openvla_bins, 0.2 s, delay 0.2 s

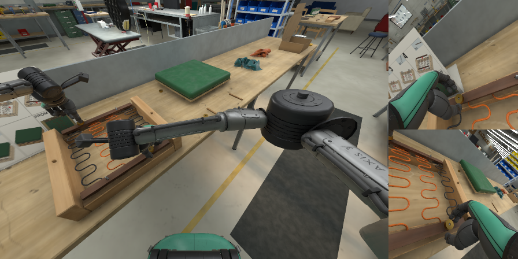R -151 69 462, 0 66 75, -2 -75 66, 34, tips 15 23 124, 24 71 125, 6 71 125, -10 40 66, -21 39 59. L -493 -50 541, -3 68 74, 80 45 -39, 34, tips 15 -22 125, 23 -72 125, 6 -71 125, -10 -40 66, -21 -40 59. Base. Head 0 38. Camera 466, 0 -68 -73

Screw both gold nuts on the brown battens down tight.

128 128 128 128 128 128 89 128 128 128 128 128 128 128 128 128 128 128 128 128 128 128 128 132 133 128 127 127 91 128 128 128 128 128 128 128 128 128 128 128 128 128 128 128 128 128 128 128 128
